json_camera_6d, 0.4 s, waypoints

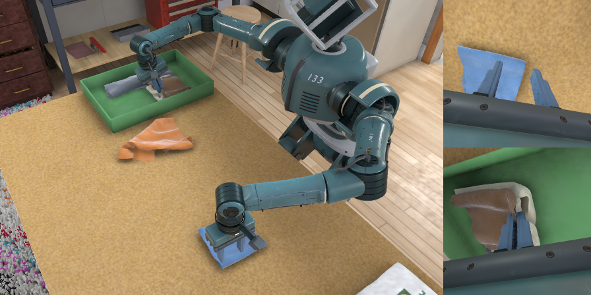R -241 -229 1614, 20 61 77, -80 56 -23, 4. L 23 262 1044, 2 71 70, -86 37 -35, 46. Base. Camera 999, 1 -73 -69
{"right": {"position": [-0.241, -0.229, 1.614], "rotation": [0.569, 0.563, -0.599, -0.797, 0.557, -0.233], "gripper": 0.004}, "left": {"position": [0.023, 0.262, 1.044], "rotation": [0.508, 0.595, -0.622, -0.861, 0.370, -0.349], "gripper": 0.046}, "base": [0.000, 0.000, 0.000]}

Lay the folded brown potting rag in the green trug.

{"right": {"position": [-0.248, -0.217, 1.619], "rotation": [0.568, 0.565, -0.598, -0.762, 0.636, -0.123], "gripper": 0.004}, "left": {"position": [0.023, 0.262, 1.044], "rotation": [0.508, 0.596, -0.622, -0.861, 0.370, -0.349], "gripper": 0.046}, "base": [0.000, 0.000, 0.000]}
